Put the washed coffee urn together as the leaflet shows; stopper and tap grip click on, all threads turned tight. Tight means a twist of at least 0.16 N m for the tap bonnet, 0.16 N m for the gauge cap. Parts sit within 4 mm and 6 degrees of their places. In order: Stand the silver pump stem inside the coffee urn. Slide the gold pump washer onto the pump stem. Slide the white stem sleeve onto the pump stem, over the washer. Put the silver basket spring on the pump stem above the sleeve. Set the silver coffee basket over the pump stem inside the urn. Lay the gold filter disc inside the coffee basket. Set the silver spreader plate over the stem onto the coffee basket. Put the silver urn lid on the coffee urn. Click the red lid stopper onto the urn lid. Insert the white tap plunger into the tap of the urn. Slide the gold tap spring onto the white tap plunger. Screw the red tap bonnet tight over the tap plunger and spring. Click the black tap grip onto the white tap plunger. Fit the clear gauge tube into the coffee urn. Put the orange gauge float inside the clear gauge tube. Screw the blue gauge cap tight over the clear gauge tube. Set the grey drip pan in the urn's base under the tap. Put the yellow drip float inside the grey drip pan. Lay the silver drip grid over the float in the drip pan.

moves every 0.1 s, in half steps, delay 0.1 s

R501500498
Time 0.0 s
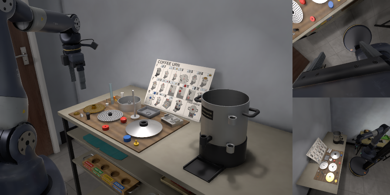C522 R426580499500600500554500416110e404498421

B503502502
B512506506
B523512513
R503500503 B534517519
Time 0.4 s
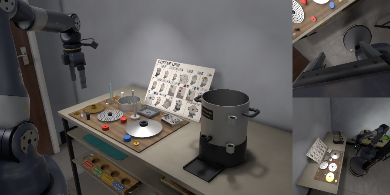C522 R426580502500600500555500417110e405498423

B543522524
B550526528
B553529530
B555530531
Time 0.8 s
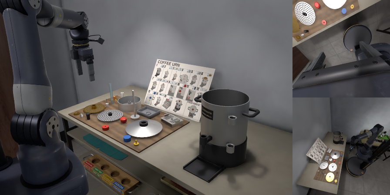C522 R429580528500600500562500422110e415498448

B556530531
B552528529
B546525526
B537520521
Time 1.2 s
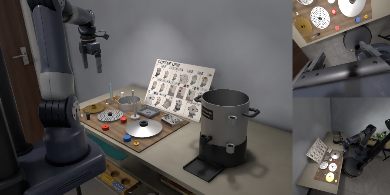C522 R430580552500600500568500427110e421498468

B528514516
B518509510
hold
hold
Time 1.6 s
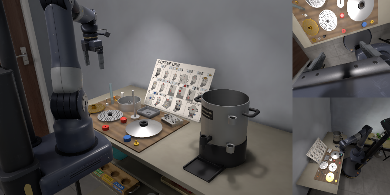C522 R429580564500600500571500430110e425498483

hold
hold
hold
hold
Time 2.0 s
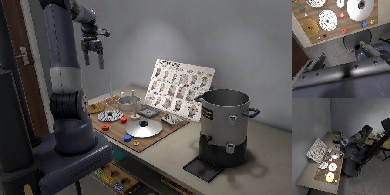C522 R429580563500600500571500430110e425498482

hold
R518516508500502500460
R540532519500506500460
R557546529500508500460
R564554536500510500460
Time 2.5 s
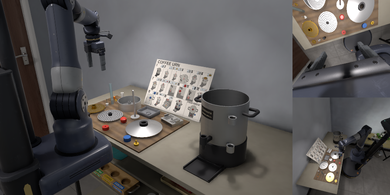C522 R434585567500600500569500428090e427499489

R567558537500510500460
R569556537502510500460
R568556535502510500466
R569556537502510500500
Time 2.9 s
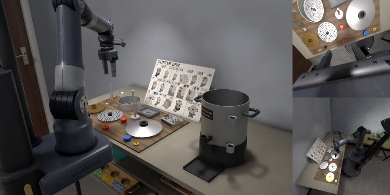C522 R447596574499600500564500423059e431502499

R566556535501508498500
R564556536500508498500
R562554534500510500500
R557546529502510500500
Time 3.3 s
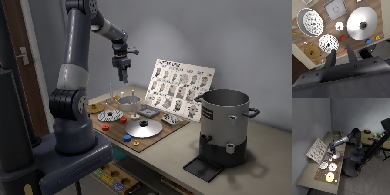C522 R462608582500600500559500419034e438509512

R542534520
R528524514502504500500
R516512506
hold
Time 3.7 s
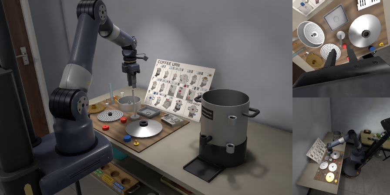C522 R472617588499600500554500416034e445515521

hold
hold
hold
hold
R499498496
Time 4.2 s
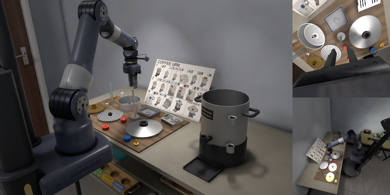C522 R472617588500600501554501416034e445515520

hold
R499496496
hold
hold
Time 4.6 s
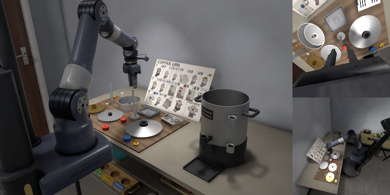C522 R472617588500600501554501416034e445515520

R498528499
R496556499498500499500
R496572499
R498568499
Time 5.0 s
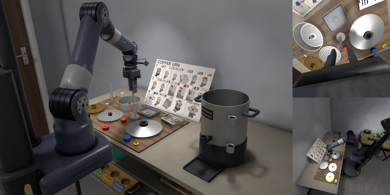C522 R471625588500600499554499416034e446517523

R500558498
R500542498
R501520498
hold
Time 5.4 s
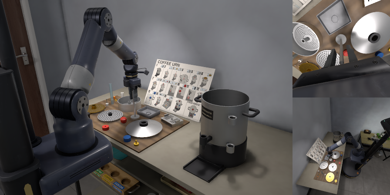C522 R471637588500600499554499416034e448523529

hold
R499498496502500500493
hold
R500498498
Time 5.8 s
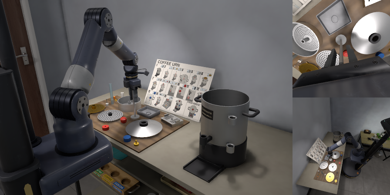C522 R471637588501600500554500416029e448523529

R500498498500500500493
hold
R500498498500500500493
hold
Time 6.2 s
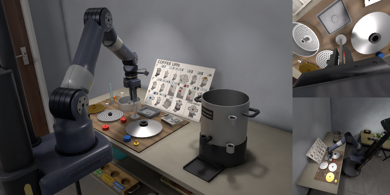C522 R471637588501600500554500416016e448523529

R501498498500500500495
hold
R501498498500500500497
R500498498
R500498498500500500497
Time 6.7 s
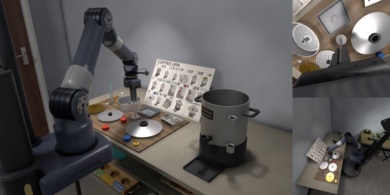C522 R471637588501600500554499416009e448523529

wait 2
R500466498
R500432498
R501406498
R503394495
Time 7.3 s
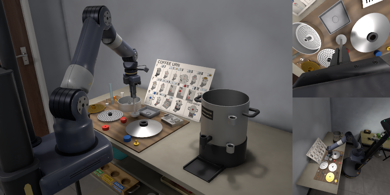C522 R471628588501600500554499416009e445518524

R508392490500500502500
R515390486
R527398475
R537404466
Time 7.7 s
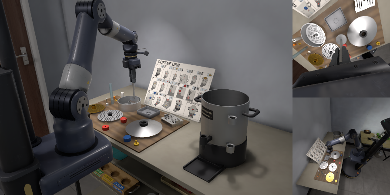C522 R473607587500600500554500416009e444512516

R546414454
R556424445
R567440438
R574454432
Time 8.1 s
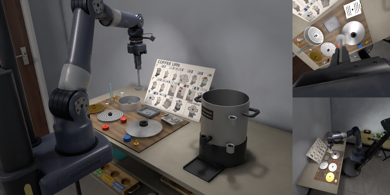C522 R483588577500600500554500416009e444507506

R577464427
R577472427
R580476425
R578478425
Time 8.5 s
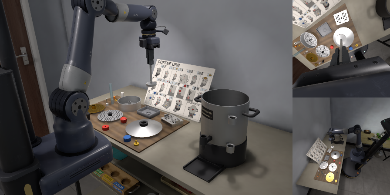C522 R500579562499600500554501416009e447504498

R580478423
R580478425
R580478425
R580478425
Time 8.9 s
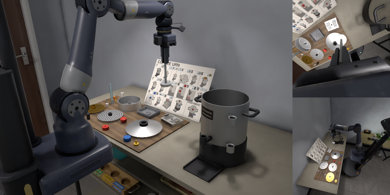C522 R519574544499600500554501416009e454505492

R580478425
R580478425
R580478425
R577478427
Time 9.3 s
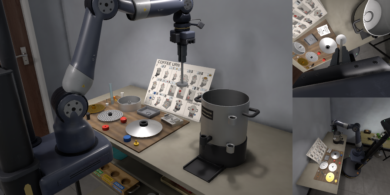C522 R537569528500600500554501416009e463508489

R577478427
R577480427
R578484425
R578492425
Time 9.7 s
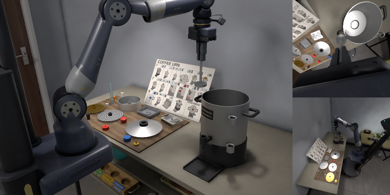C522 R552565514500600500554501416009e473512486

R571518431
R563548439
R543576458
R525596475
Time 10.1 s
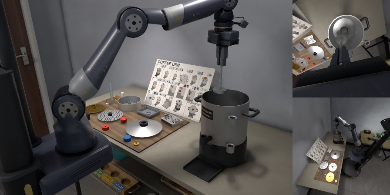C522 R568569499500600500554501416009e486522482

R508600490500500500500
R499592496
R498574499
R496552501
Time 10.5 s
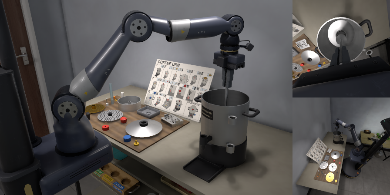C522 R572591496499600500554501416009e489525481

R498524500
R498506500
hold
hold
